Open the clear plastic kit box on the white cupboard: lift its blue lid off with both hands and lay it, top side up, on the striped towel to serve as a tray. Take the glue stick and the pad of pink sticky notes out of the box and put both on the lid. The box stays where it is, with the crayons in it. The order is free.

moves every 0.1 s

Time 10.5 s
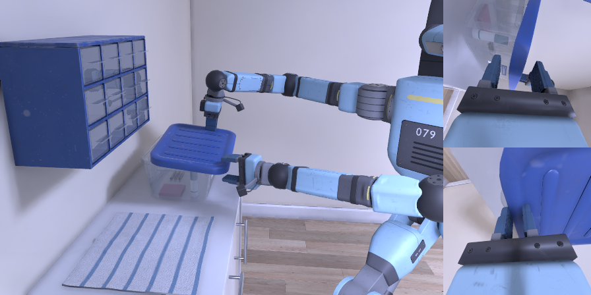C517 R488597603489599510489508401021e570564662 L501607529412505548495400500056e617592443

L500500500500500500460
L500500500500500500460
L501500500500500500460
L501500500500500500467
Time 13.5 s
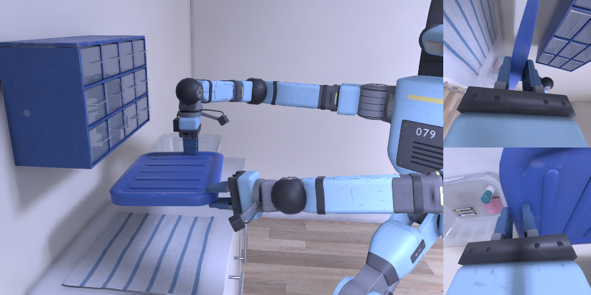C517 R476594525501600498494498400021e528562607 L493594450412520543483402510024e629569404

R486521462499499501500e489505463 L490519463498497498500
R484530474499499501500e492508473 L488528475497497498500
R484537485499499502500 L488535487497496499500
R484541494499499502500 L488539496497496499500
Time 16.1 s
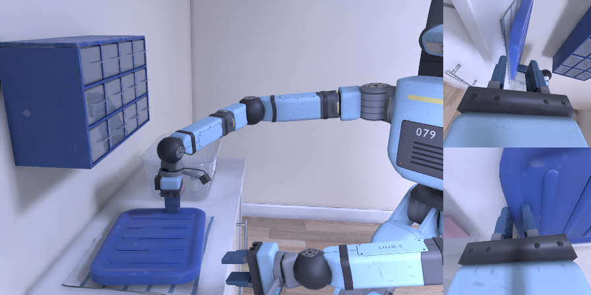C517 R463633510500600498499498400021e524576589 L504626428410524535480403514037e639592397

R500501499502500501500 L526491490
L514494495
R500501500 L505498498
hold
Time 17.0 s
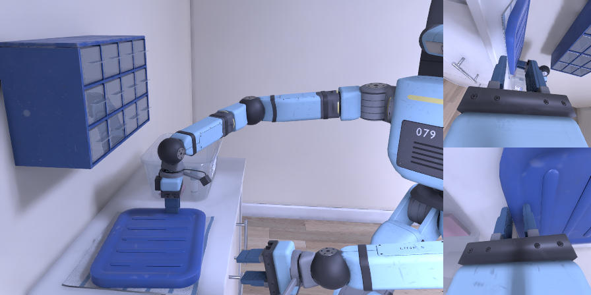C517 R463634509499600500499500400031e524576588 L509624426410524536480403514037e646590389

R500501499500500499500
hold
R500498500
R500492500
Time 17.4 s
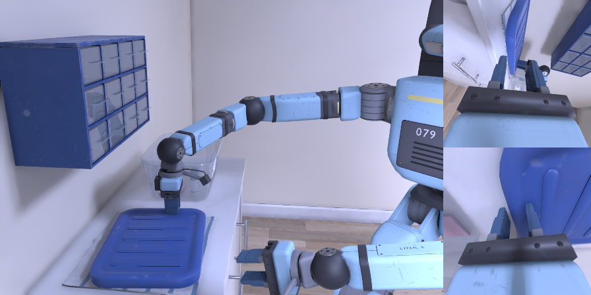C517 R463633509500600500499500400031e524576588 L509624426410524536480403514037e646590389

R500482500
R501470500
R501460500500500500521
R500453502e499478503
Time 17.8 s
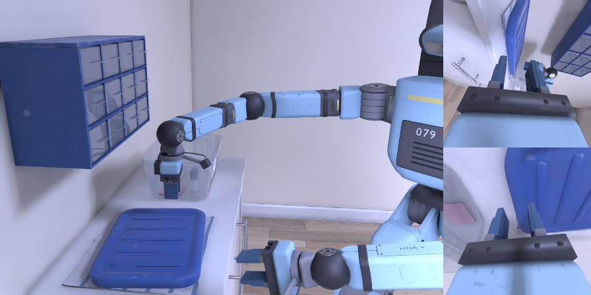C517 R463621509500600500499500400037e524572589 L509624426410524536480403514037e646590389

R501450504
R503449508
R505457513500501500500
R507469519500502500500
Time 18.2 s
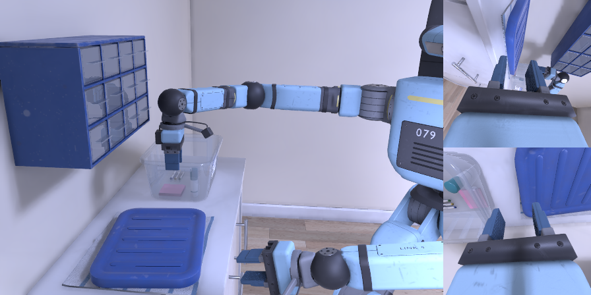C517 R465598514499600500498500400052e524563593 L509624426410524536480403514037e646590389

R510482527500502500500
R513493535500503499500
R514499543500503499500e512500542
R514500547500503500500e516498546
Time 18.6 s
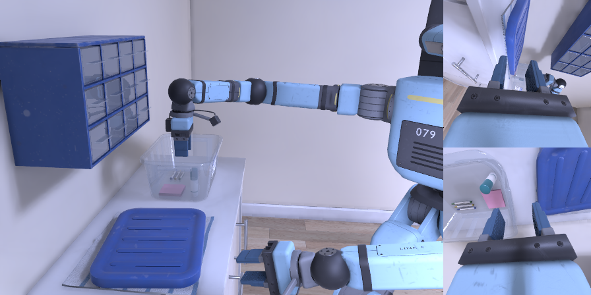C517 R470595531500600500494500400052e528562608 L509624426410524536480403514037e646590389

R513504545500504500500
R510510538500503499500
R506520528500502499500
R504531518
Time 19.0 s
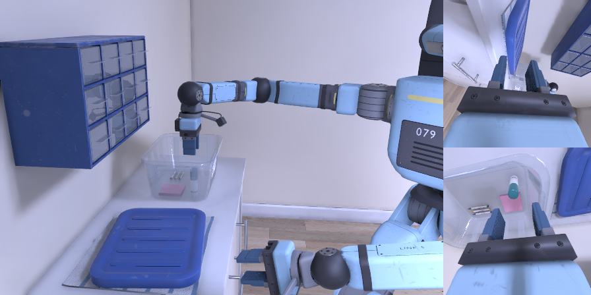C517 R475601546500600500490500401052e535564624 L509624426410524536480403514037e646590389

R502533510
R501527504
R500518501
R500509500
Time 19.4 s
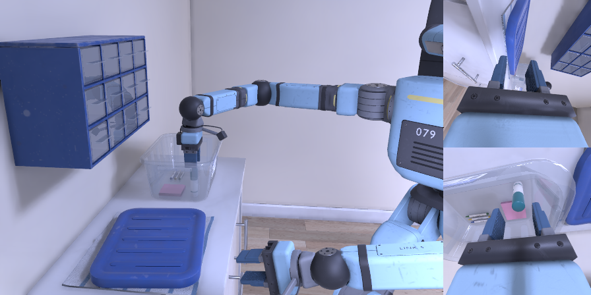C517 R475612547500600500490500401052e537567627 L509624426410524536480403514037e646590389

R500504500
R500501500500501500500
hold
hold
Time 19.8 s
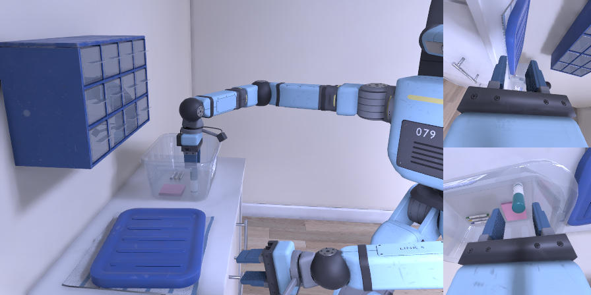C517 R475612547500600500489500401052e537567627 L509624426410524536480403514037e646590389

R502506498
R504513497
R503515498
R501512499
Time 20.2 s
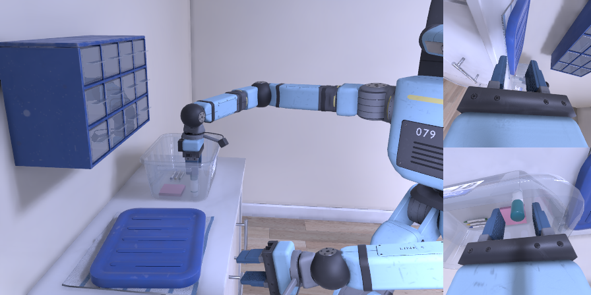C517 R476618547500600500489500401052e537568626 L509624426410524536480403514037e646590389

R500507499
R500502500
hold
R500500500500500500466
R500500500
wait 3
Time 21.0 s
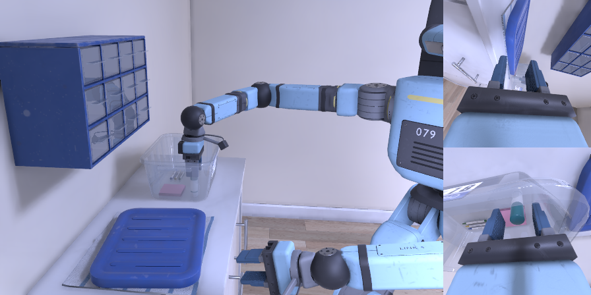C517 R476619547500600500489500401052e537569626 L509624426410524536480403514037e646590389

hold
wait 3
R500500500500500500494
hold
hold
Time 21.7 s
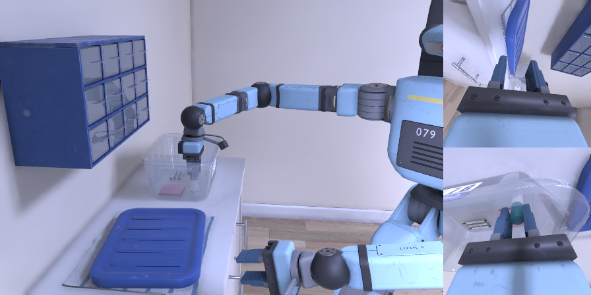C517 R476619547500600500489500401023e537569626 L509624426410524536480403514037e646590389

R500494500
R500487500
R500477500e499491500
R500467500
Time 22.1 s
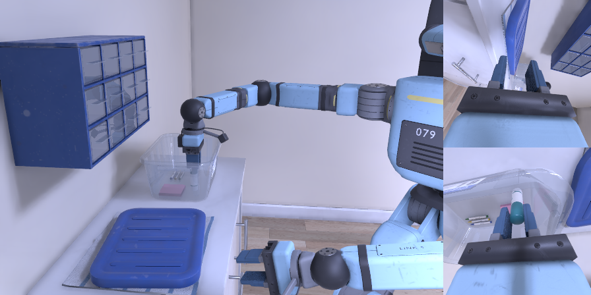C517 R476611547500600500489500401024e537567626 L509624426410524536480403514037e646590389

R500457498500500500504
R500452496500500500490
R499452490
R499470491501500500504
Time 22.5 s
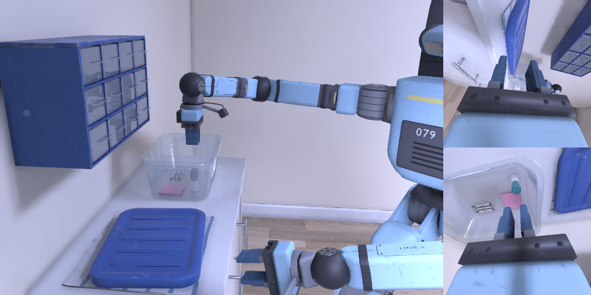C517 R476591544500600500489499401014e535562624 L509624426410524536480403514037e646590389

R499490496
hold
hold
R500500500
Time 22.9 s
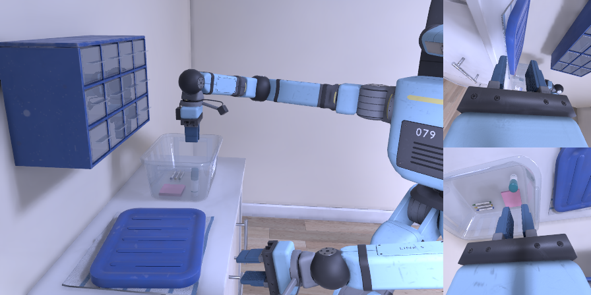C517 R476590543500600500489500401018e534562622 L509624426410524536480403514037e646590389

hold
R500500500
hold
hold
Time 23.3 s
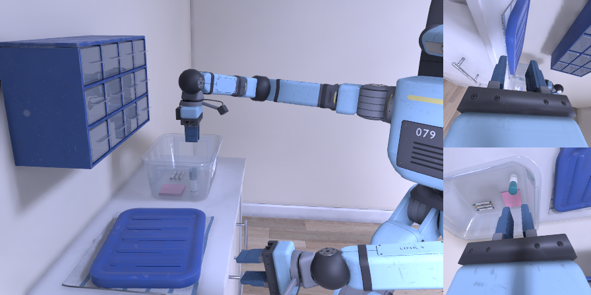C517 R476590543500600500489500401018e534562622 L509624426410524536480403514037e646590389

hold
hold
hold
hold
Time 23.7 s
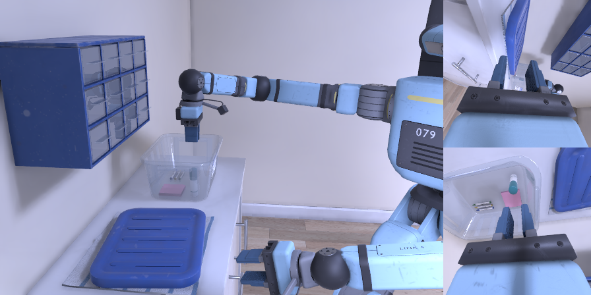C517 R476590543500600500489500401018e534562622 L509624426410524536480403514037e646590389

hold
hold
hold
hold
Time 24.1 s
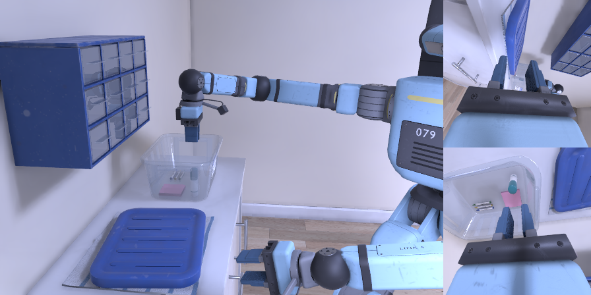C517 R476590543500600500489500401018e534562622 L509624426410524536480403514037e646590389

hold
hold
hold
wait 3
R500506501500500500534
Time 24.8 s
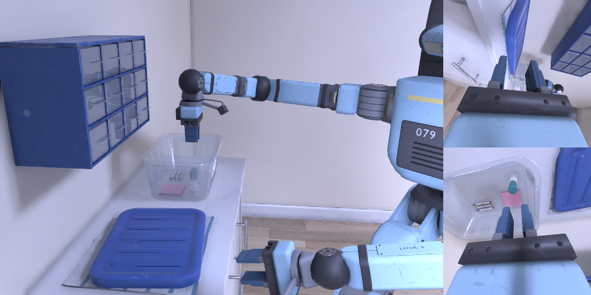C517 R476590543500600500489500401018e534562622 L509624426410524536480403514037e646590389

R500515503
R500527505
R499536506
R499538506
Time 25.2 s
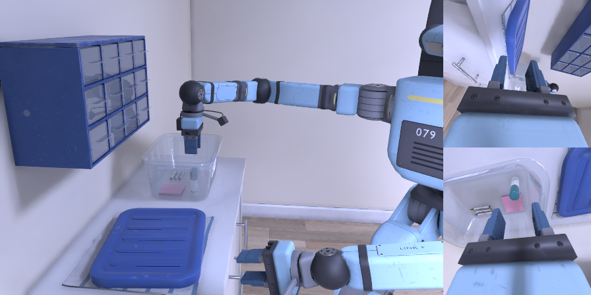C517 R476601545500600500489500401052e536565625 L509624426410524536480403514037e646590389

R500537505
R500533503
R500527502
R500518501
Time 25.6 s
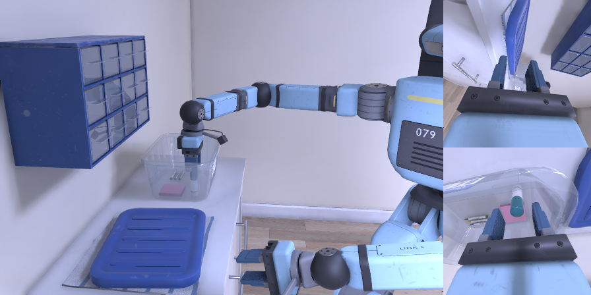C517 R476616547500600500489500401052e536569626 L509624426410524536480403514037e646590389

R500511500
R500505500
hold
R500500500
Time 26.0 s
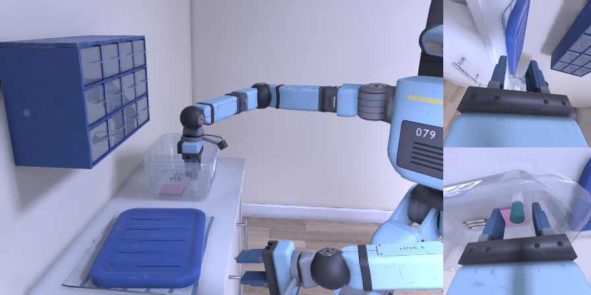C517 R475619547500600500489500401052e536569626 L509624426410524536480403514037e646590389

R500500500499500500466
hold
hold
hold
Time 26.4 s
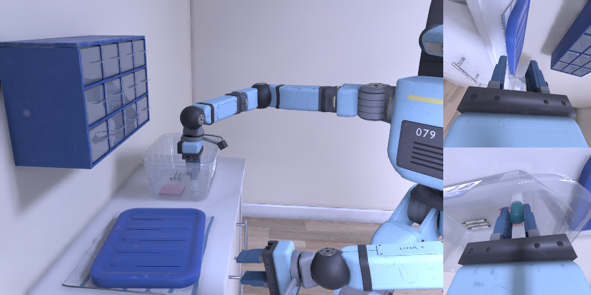C517 R475619547500600500489499401024e537569626 L509624426410524536480403514037e646590389

hold
hold
R500500500500500500494
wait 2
R500495500e499496499
R500487500e499494499
R500476500e500492501
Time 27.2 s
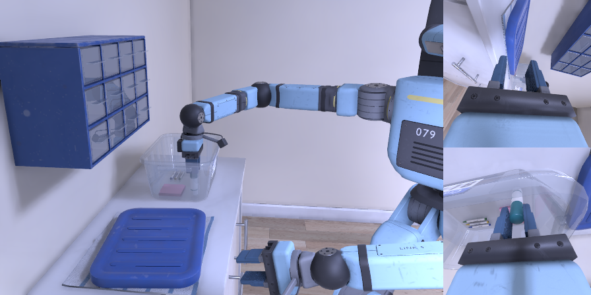C517 R475617547500600500489500401023e537568626 L509624426410524536480403514037e646590389

R500466499
R500457498
R500451496
R499450491
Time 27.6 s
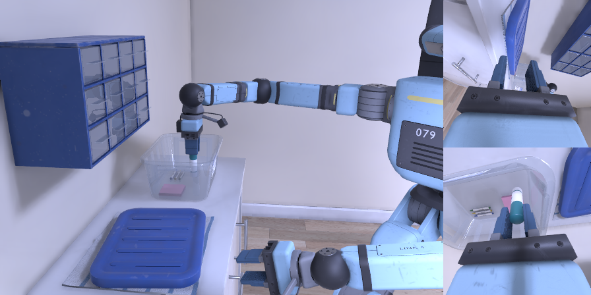C517 R475598546500600499489499401023e536564625 L509624426410524536480403514037e646590389

R499454484
R498464475
R496475467e487489470
R496488459e485490463
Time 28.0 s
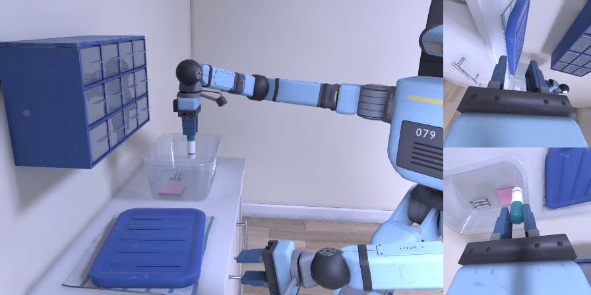C517 R474582536500600500489500401023e531559615 L509624426410524536480403514037e646590389

R496496453e486493460
R495501449
R495500449
R495500449
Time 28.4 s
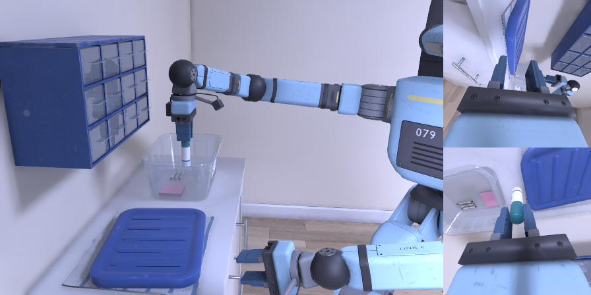C517 R472581514500600500489500401023e525557596 L509624426410524536480403514037e646590389

R495500449
R495500449
R495501449e498493448
R495504449
